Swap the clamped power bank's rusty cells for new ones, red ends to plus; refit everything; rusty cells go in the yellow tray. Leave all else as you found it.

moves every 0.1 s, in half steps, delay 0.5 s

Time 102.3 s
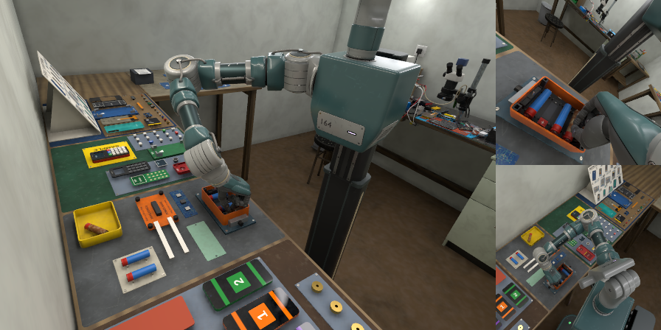C531 R499637413495600497584505554000t516537623i517554623m506544573r490540565l479539558e458560468

R516474493500500498500t501508498i501495499
R525484481503500497500
R529494470505500495500t500503500
R527500471505500495500t500501500
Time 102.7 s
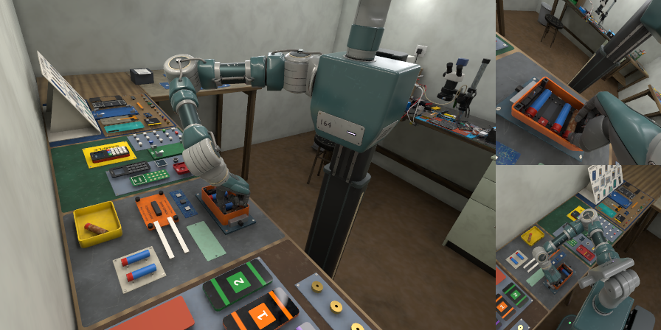C531 R498635412496600497584505554016t514524626i515566626m506544575r490540566l479539559e458559469

R517500479
R510500490500500498500
hold
hold
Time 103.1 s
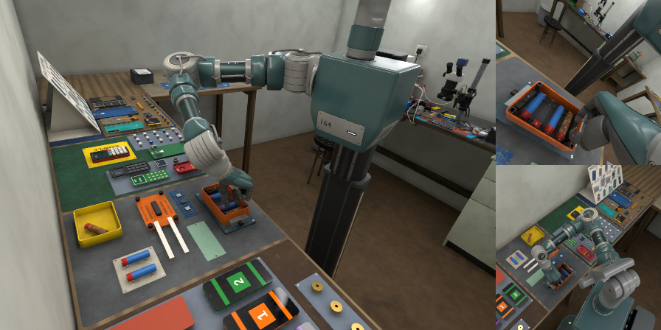C531 R502630410497600498584503555006t515532624i516561625m506544575r490540566l479539559e458559464

hold
hold
hold
hold
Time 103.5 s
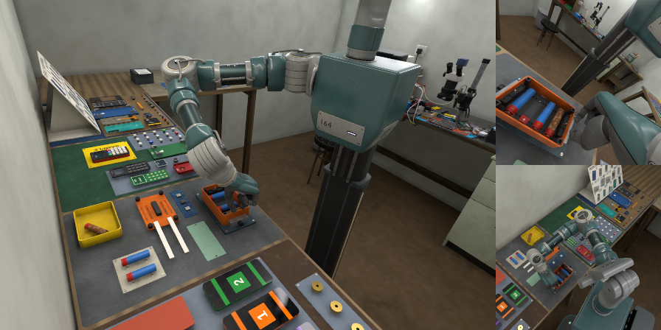C531 R505630406500600500584500555005t515533624i516561625m506544575r490540566l479539559e458560461

R498500508
R492500519
R480504534
R474506543500502500500
R476512542500506500500e501492549
R485518531500508500500
R493528515
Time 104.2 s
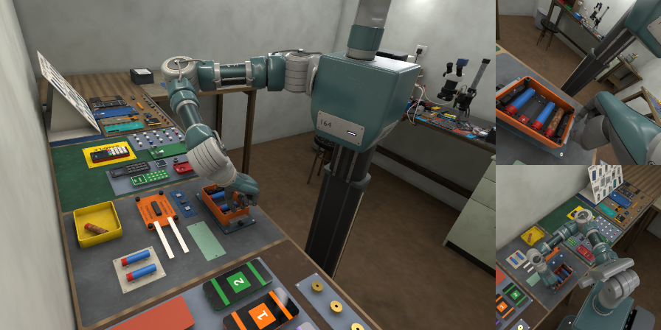C531 R504631407500600500584500555005t515533624i516561625m506544575r490540566l479539559e458559463

R499534506
R502532500
R502526500
R502520500
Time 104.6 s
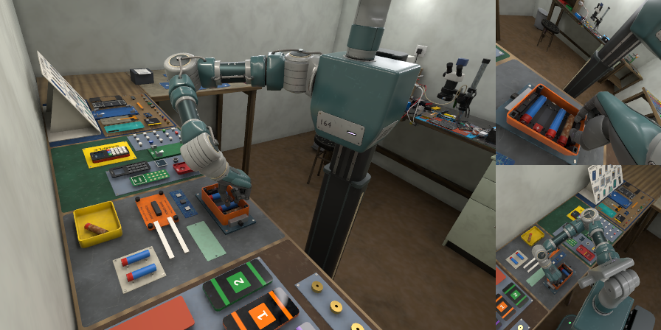C531 R499633416500600500586500552005t515533624i516561625m506544575r490540566l479539559e458558472

R504516501
R504510501496500499500
R502506500493500496500t501504499i501495499m500500499r500500499l500500499
R502502500485500493500t501509497i501491497m500500497r500500497l500500497
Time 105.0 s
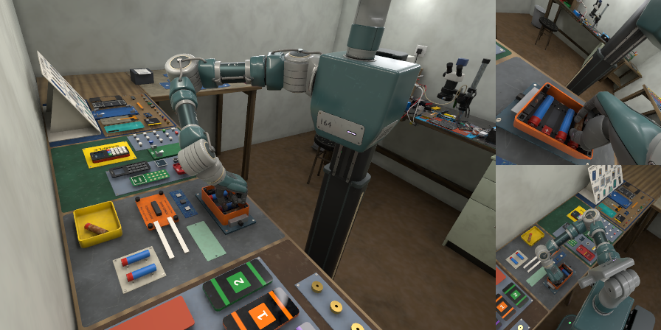C531 R498639416500600500586500551005t515533624i516561625m506544575r490540566l479539559e459561472

R502502498480500487500t501512496i501488496l501500497
R507502497477500484500t501510497i501492497m500500497r500500497
R509500496476500486500t500507498m500500497r500500497l501501498
R512500494482500490500i500499500m500500497r500500497l501500498
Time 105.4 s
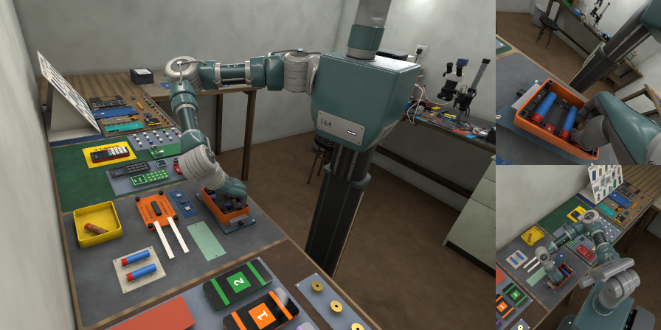C531 R498641416501600499586500551004t515533624i516561625m506544574r490540566l479539559e459562473

R512500492487500493500t499505499m500500497r500500497l500500498
Rt498504499i499502501m500500497r500500497l500500498
R512500491497500497500t498502500i499504501m500500497l500500498
R512494491t498500500i499505502m500500497r499501499l500501499
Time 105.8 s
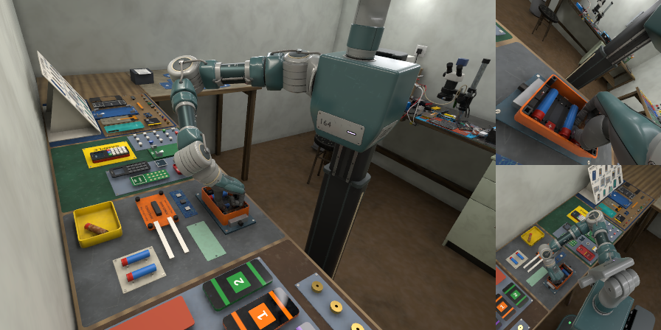C531 R498641416509598485586500551000t517538622i517551622m506544571r490540563l479539556e460563480

R512488491t498499500i499506502m500500499r499502500
R512482491t498499501i498507503m500500502r500501501l500500501
R513480489t497498501i498508503m500500503r500501502l500500502
R513484489t497497501i498509503m500500504r500500503l500499503
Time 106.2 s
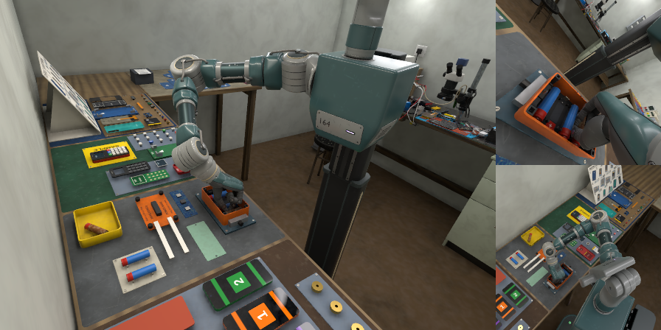C531 R498641416512597478586501551000t517538623i518550622m507544567r491540559l479540553e461563483

Rm500500504r500500503l501499503
Rr500499503l501499503
Rm500500502
hold
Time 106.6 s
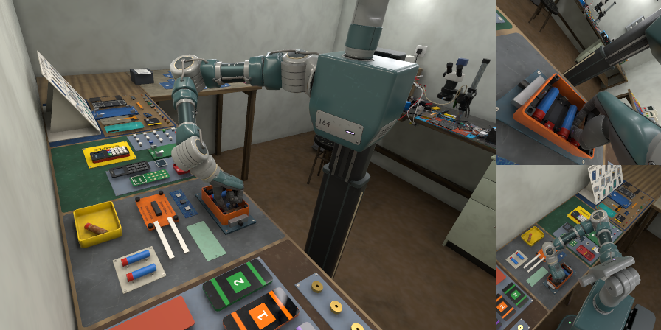C531 R498640416513597479586500551000t518537623i518551623m507544567r490541559l479540553e461562483

R506502493502500500500
R506500493505500503500
R505494497511500507500
R504488499516500510500
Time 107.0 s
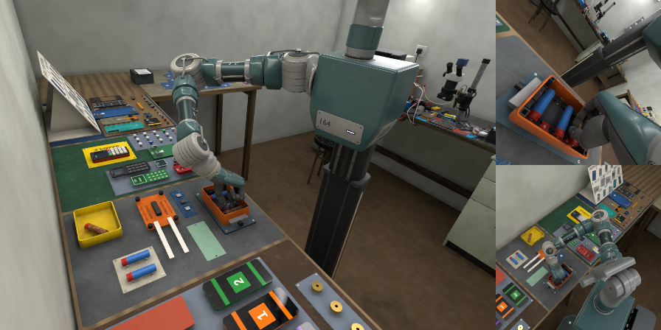C531 R499638416513597478586500551000t519535624i518550622m507544571r490541563l479539557e461562483

R504482499522500513500m500500501r500500501
R505478497523500516500
R506482493520500511500t499499500i499502500m500500502r500500502l500500502
R509486488515500506500
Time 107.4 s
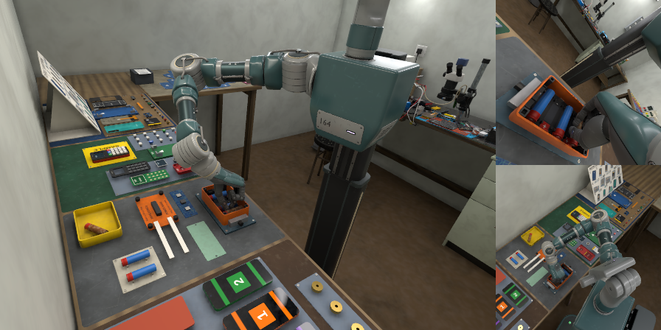C531 R499638415511598481586500551000t518535624i517551623m507544572r490540564l479539558e460561481

R516492477510500500500t500499500
R522496468505500495500e498500454
R521504472503500495500e500506465
R512510484e501506478
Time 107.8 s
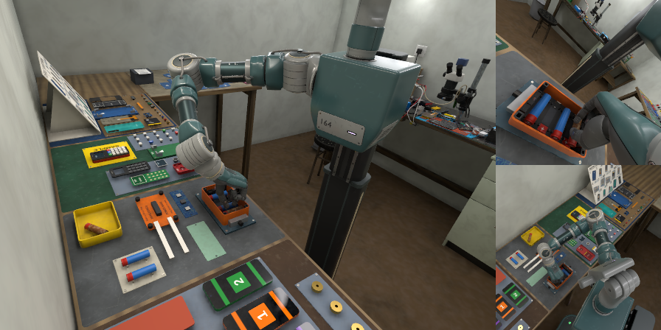C531 R499634415502600495586500551002t515534624i516559625m507544573r490540564l479539558e459560474

R507516495
R502518500
R499512504
R496506509
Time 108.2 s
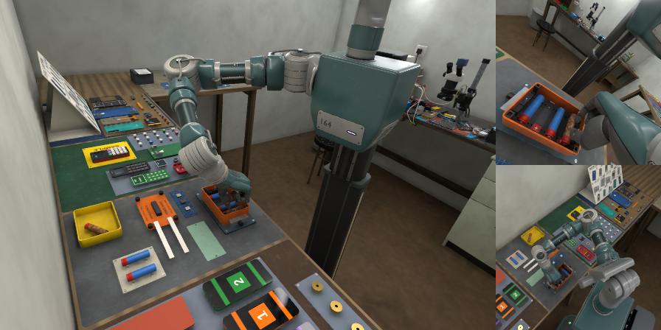C531 R502633411504600502586496551004t515533624i516560625m507544574r490540566l479539560e458560465

R495500513
R492498517
R492496517i500501501
R492496517t502499501
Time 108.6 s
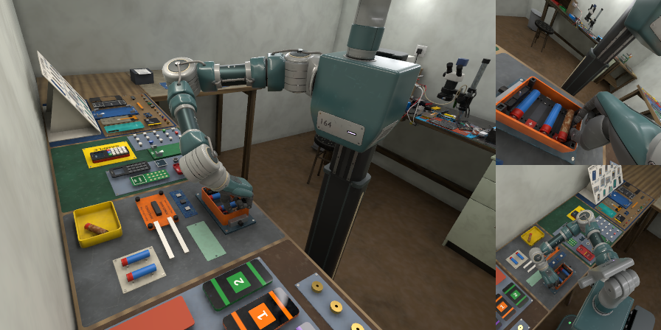C531 R502636410504600503586495551004t515533624i516560625m507544574r490540566l479539560e459562464

R492498517
R492500517t504499501
R495502511i500501500
hold
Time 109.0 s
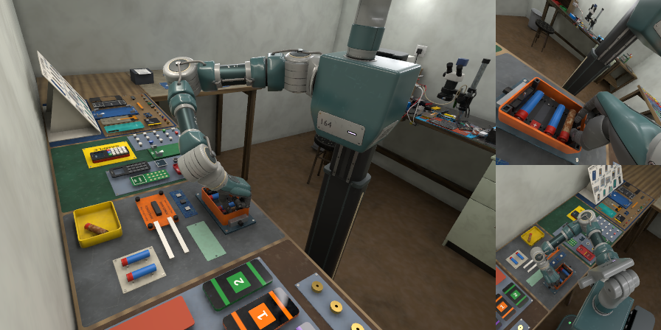C531 R501636412504600502586495551004t513533624i516560625m507544574r490540566l479539560e459561467

Rt505499500i500500499
hold
Rt506499500
R502504498i500499500
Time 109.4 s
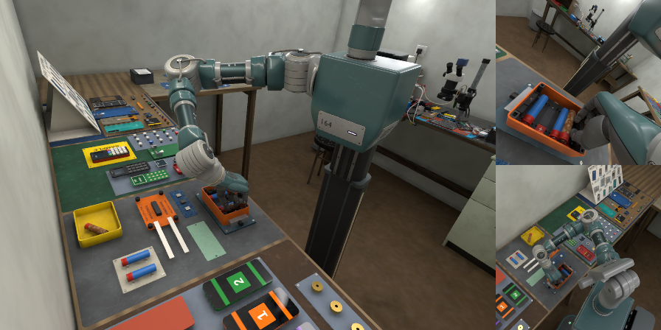C531 R499635414504600502586495551005t513533624i515561626m507544574r490540566l479539560e459560470

R505506495t507499501
R506510493t507499501
R508510494t507499501
R507512495
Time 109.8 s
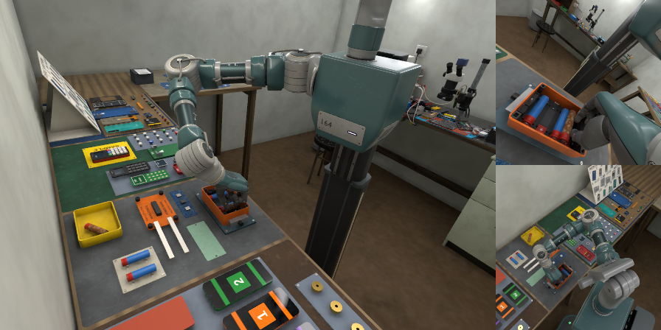C531 R499635415504600502586495551005t512533624i515561625m507544574r490540566l479539560e459560470

R505512497
R504510499
Rt503499500
R504500499
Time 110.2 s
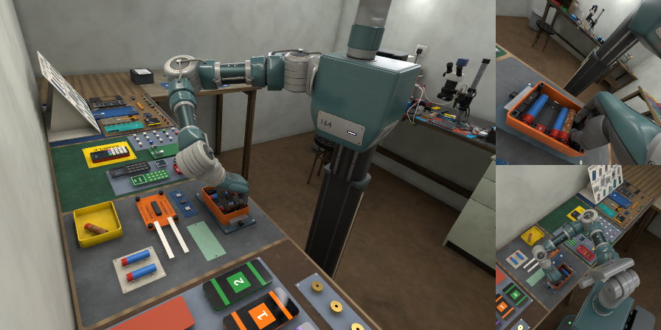C531 R500636413504600502586495551005t515533624i515561625m507544574r490540566l479539560e459561468

R505492497
R502478498t502499500
R502466500
R499464506t498500500
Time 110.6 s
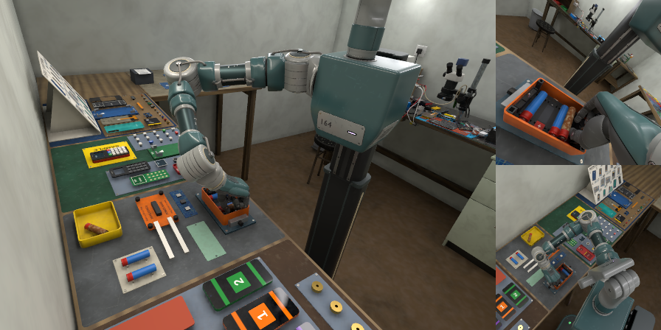C531 R500638413504600502586495551005t517533625i515561625m507544574r490540566l479539560e459562467

R499472506500498502500t497501500
R510484490497496503500t497501500
R526494469497494505500
R529498462497494505500
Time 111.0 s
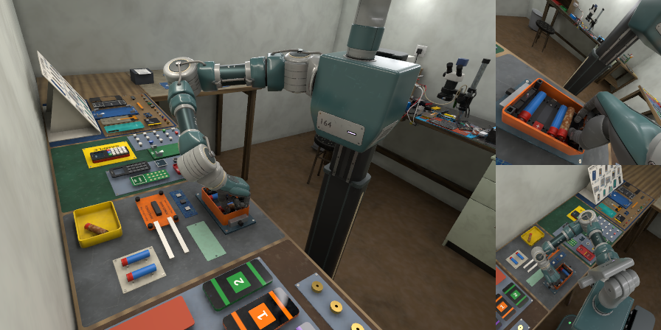C531 R500635412504600502586495551005t519532625i515561625m507544574r490540566l479539560e458560468

R524500468
R514500485500498502500
hold
hold
